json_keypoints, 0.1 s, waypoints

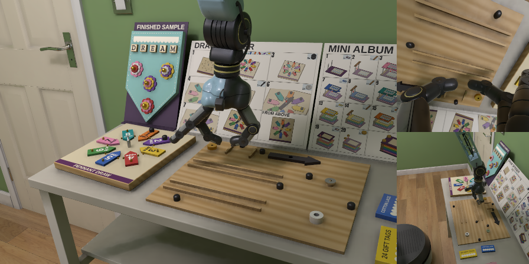R 675 -310 83, 0 7 -100, -9 99 7, 19, tips 0 -22 158, 30 124 157, 0 20 160, -30 122 159. Camera -135 -589 495, 84 36 -40, 36 -93 -8
{"arm": {"points": [675.5, -317.9, 202.3, 677.0, -329.1, 81.2, 673.4, -290.1, 84.0], "thumb": [0.0, -22.4, 158.1], "index": [30.3, 124.4, 157.3], "middle": [0.0, 20.0, 160.4], "ring": [-30.3, 122.4, 159.1]}}

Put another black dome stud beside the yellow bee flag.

{"arm": {"points": [661.3, -353.1, 201.5, 663.2, -364.6, 80.4, 658.3, -324.8, 83.3], "thumb": [0.0, -22.9, 158.6], "index": [30.3, 124.0, 157.5], "middle": [0.0, 19.9, 160.3], "ring": [-30.3, 125.1, 156.4]}}
